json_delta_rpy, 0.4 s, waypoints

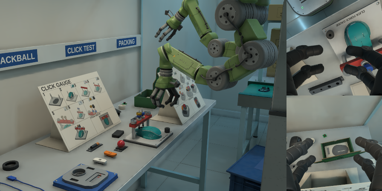R 603 -352 429, 67 -6 -74, -9 -100 0, 74, tips 18 -45 146, 18 45 147, -18 45 147, -18 -45 147. L 399 76 140, 1 2 -100, 48 88 2, 35, tips 19 26 131, 18 -26 131, -18 -25 131, -18 25 131. Base. Camera -142 1380 562, 43 -86 -25, -89 -45 1

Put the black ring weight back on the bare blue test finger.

{"right": {"position": {"x": 0.0, "y": 0.2, "z": 0.1}, "thumb": {"thumb_x": 0.0, "thumb_y": 0.1, "thumb_z": 0.0}, "index": {"index_x": 0.0, "index_y": -0.2, "index_z": 0.0}, "middle": {"middle_x": 0.0, "middle_y": -0.8, "middle_z": 0.3}, "ring": {"ring_x": 0.0, "ring_y": 0.0, "ring_z": -0.1}}, "left": {"position": {"x": -14.7, "y": -17.8, "z": -28.6}, "rotation": {"roll": -0.6, "pitch": 0.5, "yaw": -35.5}, "index": {"index_x": 0.0, "index_y": -0.3, "index_z": 0.1}, "middle": {"middle_x": 0.0, "middle_y": -0.1, "middle_z": 0.7}, "ring": {"ring_x": 0.0, "ring_y": -0.1, "ring_z": 0.1}}}
